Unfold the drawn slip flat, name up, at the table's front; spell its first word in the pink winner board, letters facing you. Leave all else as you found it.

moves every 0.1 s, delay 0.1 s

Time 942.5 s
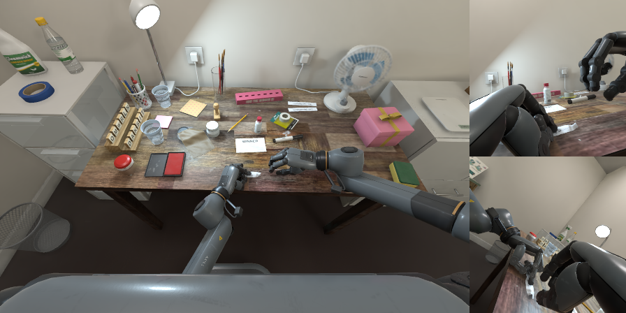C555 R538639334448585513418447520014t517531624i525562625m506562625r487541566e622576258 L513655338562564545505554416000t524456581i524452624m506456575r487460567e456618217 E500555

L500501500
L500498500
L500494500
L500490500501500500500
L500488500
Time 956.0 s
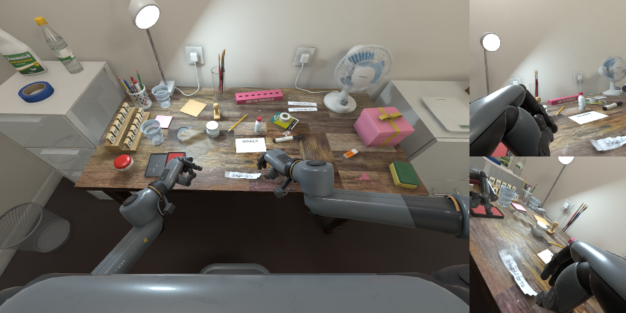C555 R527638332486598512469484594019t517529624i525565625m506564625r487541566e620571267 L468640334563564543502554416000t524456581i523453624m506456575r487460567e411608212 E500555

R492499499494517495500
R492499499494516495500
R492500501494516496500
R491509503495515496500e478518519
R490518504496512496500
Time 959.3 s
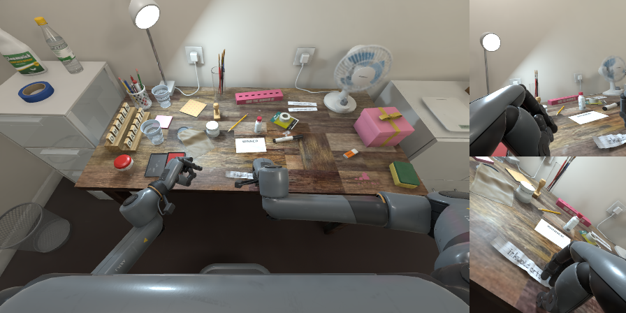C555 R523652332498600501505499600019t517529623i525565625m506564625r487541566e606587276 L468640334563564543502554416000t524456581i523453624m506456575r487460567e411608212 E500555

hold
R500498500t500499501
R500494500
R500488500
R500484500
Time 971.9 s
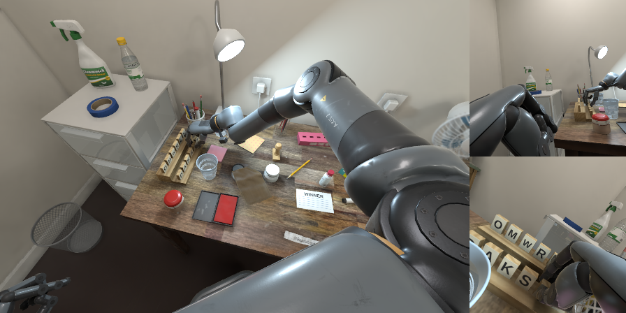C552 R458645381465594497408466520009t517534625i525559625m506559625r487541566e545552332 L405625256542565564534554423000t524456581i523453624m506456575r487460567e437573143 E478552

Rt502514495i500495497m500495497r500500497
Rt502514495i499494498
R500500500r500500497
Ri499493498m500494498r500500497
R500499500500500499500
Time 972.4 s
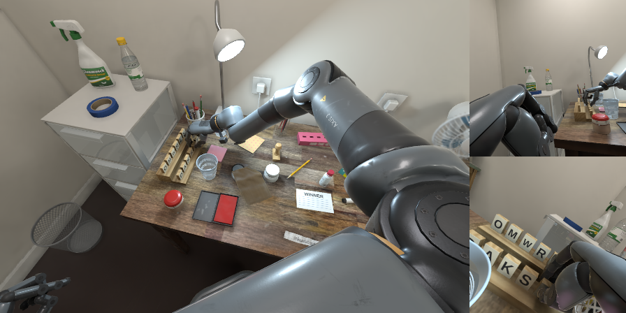C552 R458645381465594497408466520007t517536623i525560625m506559624r487541562e545552332 L405625256542565564534554423000t524456581i523453624m506456575r487460567e437573143 E478552

R499498500499500497500r500500497
R499497500499500496500
R499497500499500495500e495493500
R500497500499500495500t501513496r500501498
R500497501499500495500e496495500
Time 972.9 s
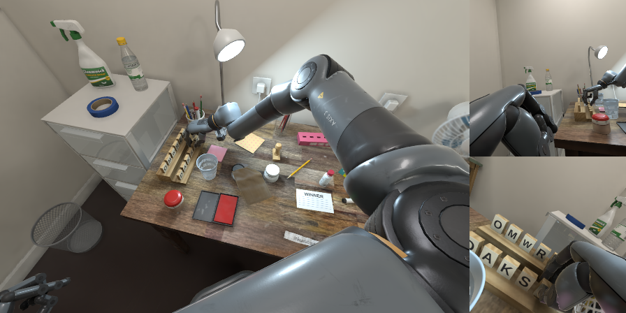C552 R458644381472596495406474520007t517535623i525560625m506559624r487541559e542549332 L405625256542565564534554423000t524456581i523453624m506456575r487460567e437573143 E478552

R499497501499500495500
R499497500499500494500m500494497r500501498
R499496500499500494500e491492499
R500497501499500495500e494495500
R500497500499500495500
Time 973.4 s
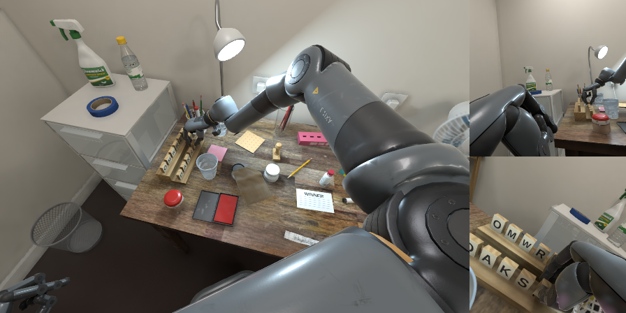C552 R458642381482598493404484521007t516535623i525559624m506559624r486542556e539545332 L405624256542565564534554423000t524456581i523453624m506456575r487460567e437573143 E478552

R499497500499500495500
R499497501499500495500
R499496500499500495500
R500491500499500496500
R500482500
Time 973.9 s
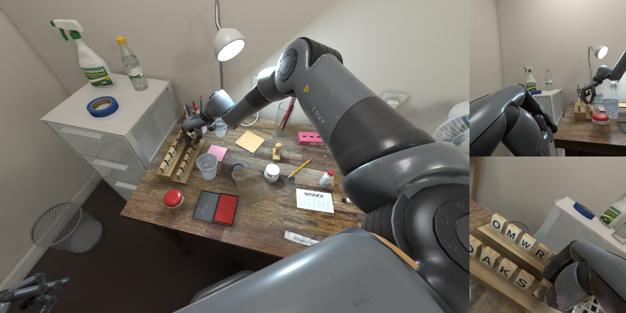C552 R458639381491599491402493521007t516535623i525559624m506559624r486542556e533540331 L405624256542565564534554423000t524456581i523453624m506456575r487460567e437573143 E478552

R502471499500501499500
R507462495500504500500
R514464488501508502500
R522477480502513504500
R526488474502516505500
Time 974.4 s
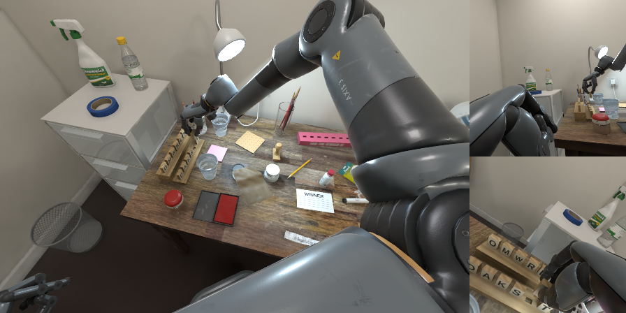C552 R465623375486599496407489536007t516535623i525559624m506559624r486542556e549525330 L405624256542564564534554423000t524456581i523453624m506456575r487460567e437573143 E478552

R528492473501516505500
R532492476502516505500
R538493480503517505500
R544495484503517505500
R548498488502516505500
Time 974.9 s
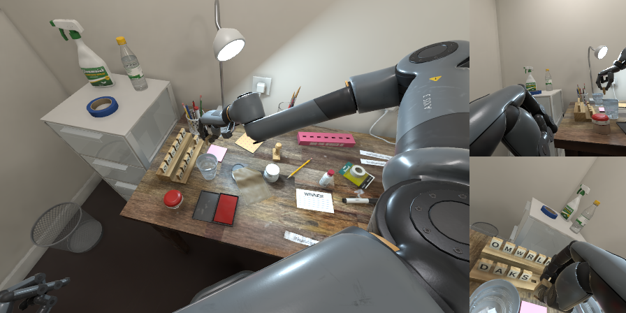C552 R486619364478597507425478562007t516535623i525559624m506559624r486542556e590542320 L405624256542564564534554423000t524456581i523453624m506456575r487460567e437573143 E478552

R550502492501514504500
R551505495500511504500
R552506497500510504500e529493466
R552506498501511504500
R551506499501510504500
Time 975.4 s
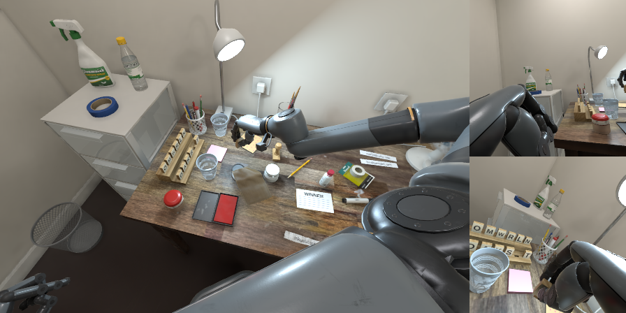C552 R514620362473595516442471576007t516535623i525559624m506559624r486542556e609542300 L405624256542564564534554423000t524456581i523453624m506456575r487460567e437573143 E478552

R551506500500510503500
R549506501500510503500
R545506504501510503500
R542506506500509502500
R528504506500506502500e501492493
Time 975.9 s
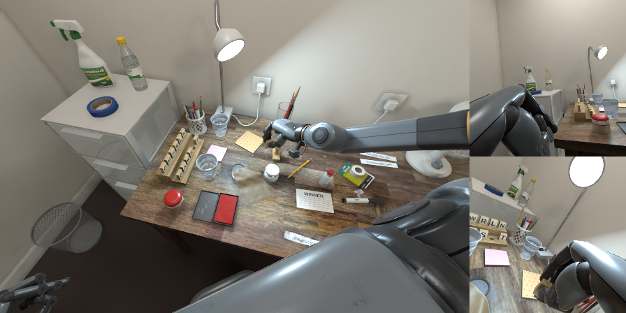C552 R537622364472593522457467584007t516535623i525559624m506559624r486542556e614533289 L405624256542564564534554423000t524456581i523453624m506456575r487460567e437573143 E478552

R514502504500503501500e504504492
R511501503500503501500e505507491
R511499504500503501500e504504492
R509499504500503500500e504505494
R508500503500502500500
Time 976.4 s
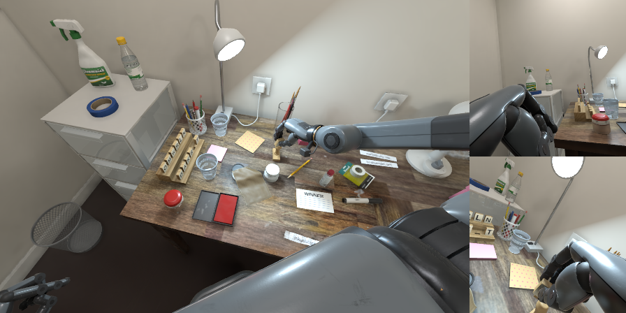C552 R543623366472593524462467586007t516535623i525559624m506559624r486542556e616535285 L405624256542565564534554423000t524456581i523453624m506456575r487460567e437573143 E478552

R508500503500502501500
R509501503501502501500
R509501503501502501500e504508492
R508500503500503500500e503507494
R508500503500503500500e503506494
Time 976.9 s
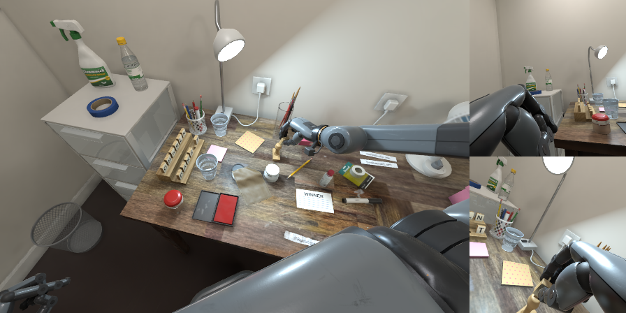C552 R548623368472593525467466588007t516535623i525559624m506559624r486542556e619539281 L405624256542565564534554423000t524456581i523453624m506456575r487460567e437573143 E478552

R509501503501502501500e504509492
R520502511501506502500e507520486
R535503522501511503500e508531482
R541504528502513504500e505533485
R540504531502513504500e501527494
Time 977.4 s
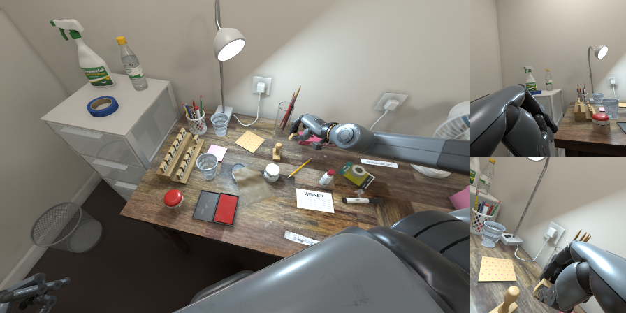C552 R561624377472591531481463591007t516535623i525559624m506559624r486542556e622551273 L405624256542565564534554423000t524456581i523453624m506456575r487460567e437573143 E478552

R539504532502514503500t503513496m500495498e498525500
R538505532503514503500e497524501
R533513527502512503500e495527504
R524521521502509502500e492532504
R514524512501505501500e491532503
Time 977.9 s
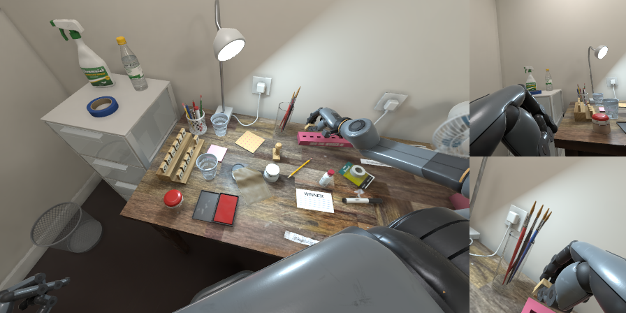C552 R580630393474588541504459591007t517535624i525559624m506559624r486542556e619567274 L405624256542565564534554423000t524456581i523453624m506456575r487460567e437573143 E478552

R505521504
R500513500
R499504500501501500500
hold
hold
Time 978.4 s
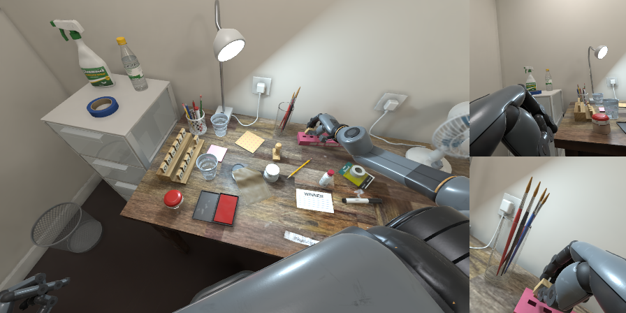C552 R582636394474587542506458591007t517535624i525559624m506559624r486542556e617575273 L405624256542565564534554423000t524456581i523453624m506456575r487460567e437573143 E478552

R497503498503500499500
R495505496506501498500
R496506497
R498506499
R500505500501500500500
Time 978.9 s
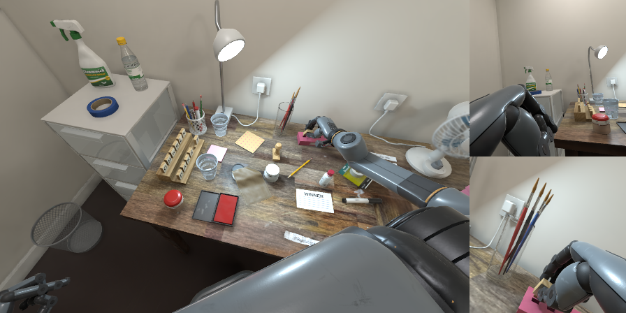C552 R580639393476585547506453588007t517535624i525559624m506559624r486542556e615582270 L405624256542565564534554423000t524456581i523453624m506456575r487460567e437573143 E478552

R500504500500500500500
R501502499498500499500
R500500499496500499500t501513496
R496500502491501497500
R495500505486501495500
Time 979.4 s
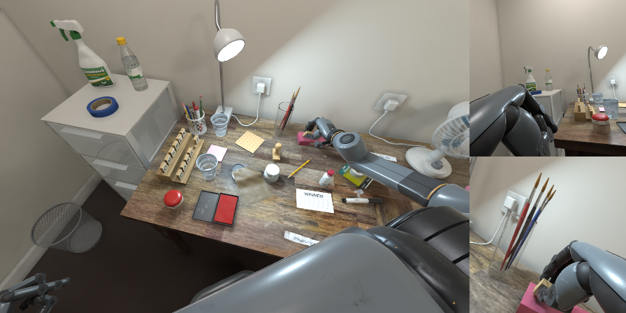C552 R579640394478589541505459591007t517535624i525559624m506559624r486542556e617572277 L405624256542564564534554423000t524456581i523453624m506456575r487460567e437573143 E478552

R500502507485502494500
R500503507485501494500e489457536
R500505506486501493500e487470530
R500507506487501493500e487479525
R500508504490501495500
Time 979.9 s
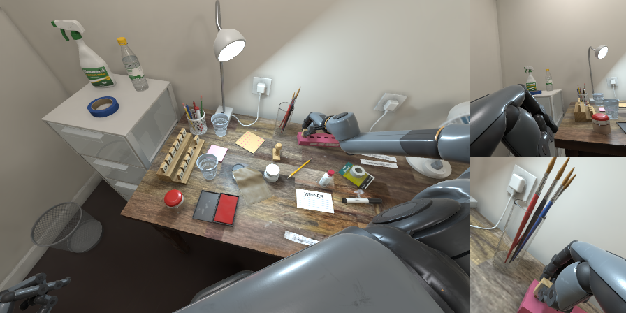C552 R579640397490598517505483598007t517536623i525560625m506559624r486542556e612549297 L405625256542564564534554423000t524456581i523453624m506456575r487460567e437573143 E478552

R500508501495500497500
hold
R499502499
hold
hold
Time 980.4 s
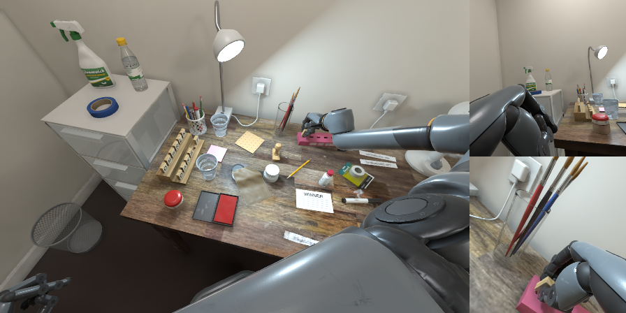C552 R579642397492599513504487599007t517536623i525560625m506559624r486542556e611548298 L405625256542564564534554423000t524456581i523453624m506456575r487460567e437573143 E478552

R499501500501500501500
R501498499506500504500
R502495497511499507500
R503493495512498507500e513521475
R503493494512498507500e512529472
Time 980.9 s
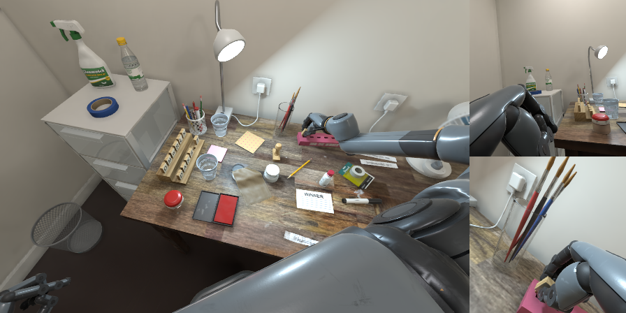C552 R579640396485596525504475597007t517536623i525560625m506559624r486542556e615554291 L405625256542565564534554423000t524456581i523453624m506456575r487460567e437573143 E478552

R503493495512499508500e511541464
R506493496512499508500e506553458
R509495497510500505500e499551463
R509498498505501502500e497529479
Re498511493
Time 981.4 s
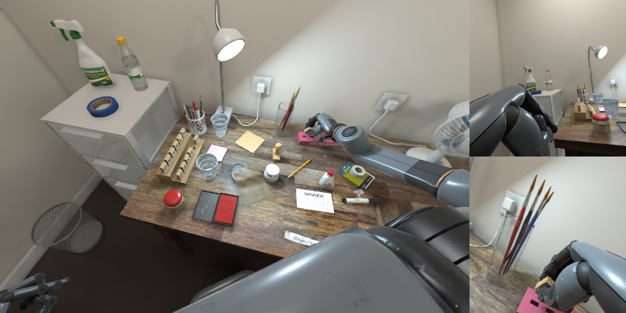C552 R581637395475588541506459591007t517536623i525560625m506559624r486542556e617574275 L405624256542565564534554423000t524456581i523453624m506456575r487460567e437573143 E478552

hold
hold
R492505501499502494500
R490510501497504488500
R499509501497504490500
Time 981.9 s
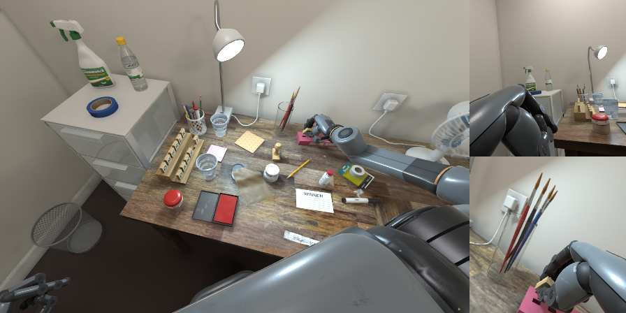C552 R578639395484590541505460591007t517536623i525560625m506559624r486542556e617565283 L405624256542565564534554423000t524456581i523453624m506456575r487460567e436573143 E478552

R503508499
R501506498
R501504499
R500502499498500499500
R500501499496500498500
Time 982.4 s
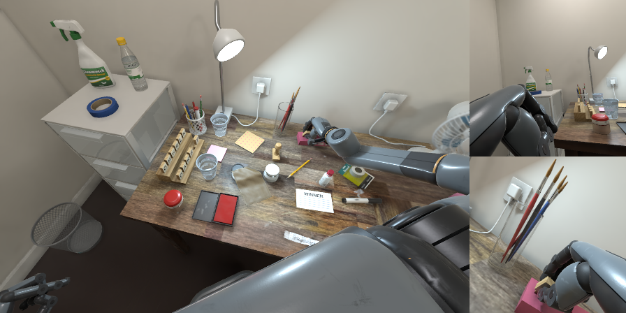C552 R580642395488592539505462592007t517536623i525560625m506559624r486542556e616563285 L405624256542565564534554423000t524456581i523453624m506456575r487460567e437573143 E478552

R498501501491501497500
R497501504486501495500
R498502506484501494500
R497504507484501493500
R497504507485501493500
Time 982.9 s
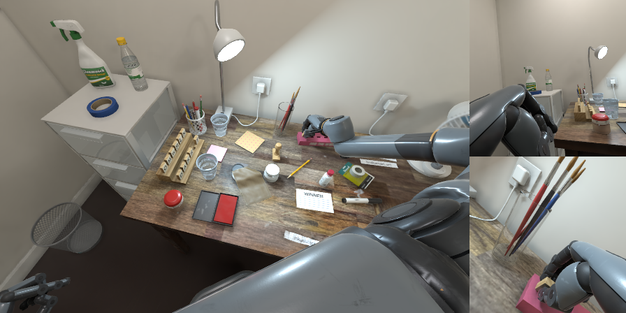C552 R579643397499599514504486599007t517536623i525559625m506559624r486542556e612551297 L405624256542565564534554423000t524456581i523453624m506456575r487460567e437573143 E478552

R496504505487501493500
R496503503492500495500
R498502501
hold
hold
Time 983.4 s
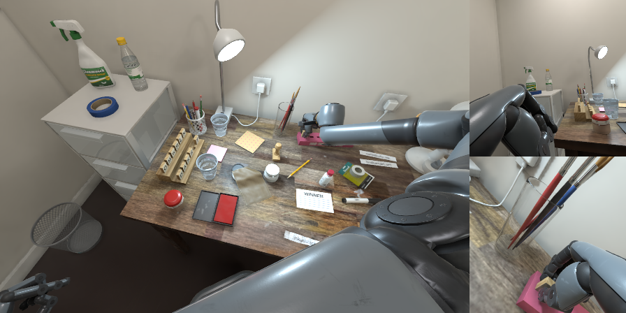C552 R579644398504600504505496600007t516536623i525559624m506559624r486542556e608550302 L405624256542565564534554423000t524456581i523453624m506456575r487460567e437573143 E478552

R500500500
hold
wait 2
Rt501511497
Rt501505499i500497499m500498499
Rt500499500i500501500m500501500
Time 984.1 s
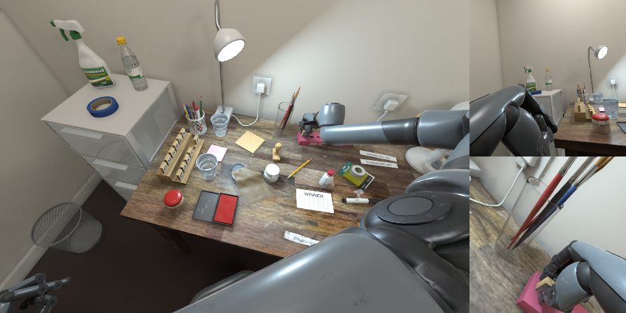C552 R579644397504600504504496600007t516535624i525559624m506559624r486542556e608549302 L405624256542565564534554423000t524456581i523453624m506456575r487460567e437573143 E478552

hold
Rt500499500i500502500m500502500
Rt500498500i500502500m500502500
Rt500496500i500504500m500504500
Rt500494500i500505500m500505500r500499505
